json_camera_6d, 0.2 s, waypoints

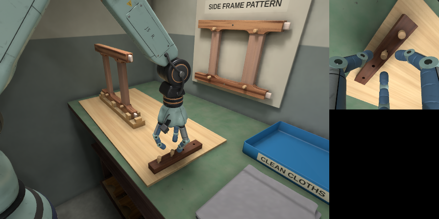R 26 116 622, 1 89 45, -68 -32 66, 45, tips 0 -30 147, 26 15 147, -27 15 147. Base. Camera 467, -1 -89 -45
{"arm": {"position": [0.026, 0.116, 0.622], "rotation": [-0.731, 0.313, -0.606, -0.682, -0.324, 0.655], "gripper": 0.045, "thumb": [0.000, -0.030, 0.147], "index": [0.026, 0.015, 0.147], "middle": [-0.027, 0.015, 0.147]}, "base": [0.000, 0.000, 0.000]}

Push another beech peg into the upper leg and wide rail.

{"arm": {"position": [0.027, 0.129, 0.630], "rotation": [-0.730, 0.313, -0.607, -0.683, -0.323, 0.655], "gripper": 0.026, "thumb": [0.000, -0.017, 0.147], "index": [0.016, 0.009, 0.147], "middle": [-0.017, 0.009, 0.147]}, "base": [0.000, 0.000, 0.000]}
